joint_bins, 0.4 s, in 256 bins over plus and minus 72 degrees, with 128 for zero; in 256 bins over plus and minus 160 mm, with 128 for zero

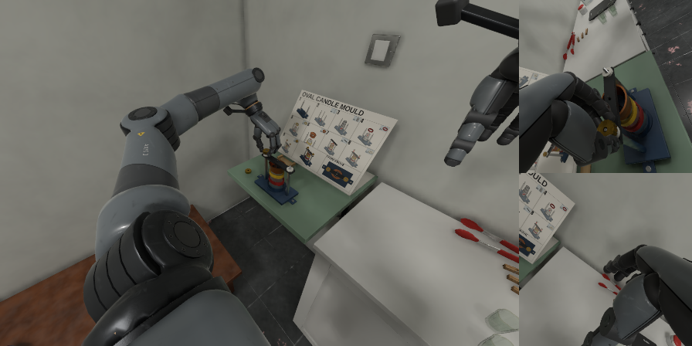R joints 113 42 -62 84 -99 98 -114, 501 69 394, 0 0 -100, 100 0 0, 96, tips 17 -13 122, 29 106 123, 6 107 125, -18 107 121. L joints 41 90 -34 69 129 -89 -79, 514 525 150, 1 -1 -100, -31 95 -1, 18, tips 17 -29 123, 25 -64 124, 6 -64 125, -14 -43 56. Torso joints 626. Camera 105 66 542, 49 60 -63, 77 -64 0

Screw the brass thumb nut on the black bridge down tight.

128 128 128 128 128 128 128 255 128 128 128 128 128 128 128 128 128 128 128 128 136 118 128 117 120 110 112 8 128 128 128 128 128 128 128 128 128 128 128 128 128
